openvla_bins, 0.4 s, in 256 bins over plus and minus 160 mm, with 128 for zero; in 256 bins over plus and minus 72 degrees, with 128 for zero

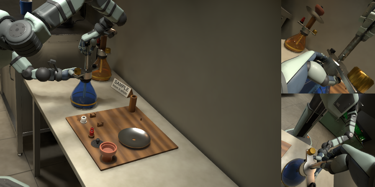R -251 -190 1473, -15 87 48, -98 -6 -21, 7, tips 13 29 104, 21 44 105, 4 52 105, -8 36 47. L -271 -87 1536, 91 31 -29, -40 39 -83, 50, tips 13 -6 104, 18 -69 106, 4 -69 105, -10 -67 102. Base. Camera 834, 15 -87 -46

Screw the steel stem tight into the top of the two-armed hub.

128 131 129 128 128 128 0 128 128 128 128 128 128 128 128 128 128 128 128 128 128 128 128 128 128 111 128 128 128 128 128 128 128 128 128 128 128 128 128 128 128
